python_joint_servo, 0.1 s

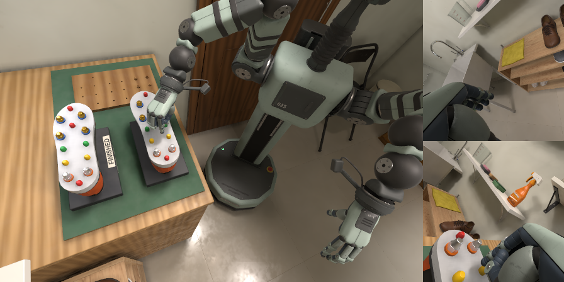R joints 160 -9 -57 129 -56 6 -15, 457 -350 218, 30 7 -95, 95 -12 29, 0, tips 18 37 68, 15 40 104, 5 37 63, -9 34 56. L joints 150 21 49 97 55 -18 -17, 545 136 250, 0 0 -100, -100 0 0, 81, tips 13 10 103, 18 -89 104, 3 -89 105, -11 -90 102. Torso joints 680. Base. Camera 750 -158 737, -53 -8 -84, -38 91 15
right.servo_j([2.795, -0.158, -0.987, 2.248, -0.970, 0.109, -0.265])
right.gripper.move(0.000)
right.move_thumb(0.018, 0.037, 0.068)
right.move_index(0.015, 0.040, 0.104)
right.move_middle(0.005, 0.037, 0.063)
right.move_ring(-0.009, 0.034, 0.056)
left.servo_j([2.620, 0.366, 0.849, 1.688, 0.966, -0.310, -0.292])
left.gripper.move(0.081)
left.move_thumb(0.013, 0.010, 0.103)
left.move_index(0.018, -0.089, 0.104)
left.move_middle(0.003, -0.089, 0.105)
left.move_ring(-0.011, -0.090, 0.102)
torso.move(0.680)
base.move(0.000, 0.000, 0.000)

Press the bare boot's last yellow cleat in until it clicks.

right.servo_j([2.795, -0.187, -0.998, 2.322, -0.993, 0.138, -0.302])
right.move_index(0.015, 0.041, 0.105)
right.move_middle(0.006, 0.037, 0.063)
left.servo_j([2.618, 0.364, 0.849, 1.686, 0.965, -0.309, -0.292])
